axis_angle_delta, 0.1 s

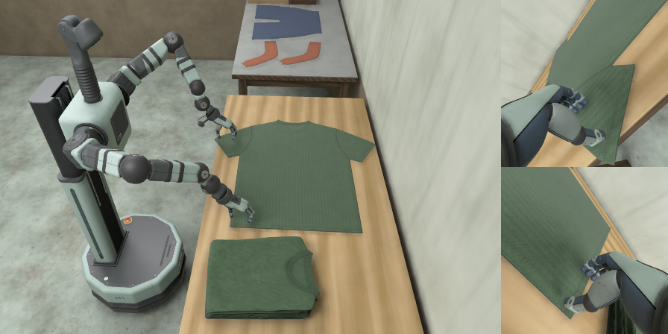R 613 -242 32, 1 0 -100, 100 0 1, 53, tips 13 7 105, 18 72 105, 3 72 105, -10 73 102. L 507 239 31, 1 0 -100, -100 0 -1, 53, tips 13 -7 105, 18 -72 105, 4 -72 105, -10 -72 102. Base. Camera 727 -1228 1188, -5 74 -67, 100 6 -1

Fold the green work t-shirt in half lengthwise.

right position: 0.2 0.0 -0.3; gripper: 5.3; thumb: 0.0 0.0 0.0; index: 0.0 0.0 0.0; middle: 0.0 0.0 0.0; ring: 0.0 0.0 0.0
left position: 0.1 0.0 -0.2; gripper: 5.3; thumb: 0.0 0.0 0.0; index: 0.0 0.0 0.0; middle: 0.0 0.0 0.0; ring: 0.0 0.0 0.0
base: 0.0 0.0 0.0
